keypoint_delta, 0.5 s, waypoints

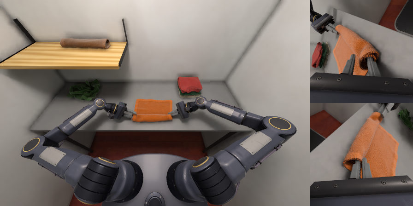R 110 635 391, -81 59 0, -39 -54 74, 4. L -151 625 379, 83 56 0, -52 77 -36, 30. Base. Head 0 52. Camera 1468, 0 79 61, 100 0 0

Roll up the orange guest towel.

R500500500498497503502502497 L498504499515477505479530497 B500500500 E501499
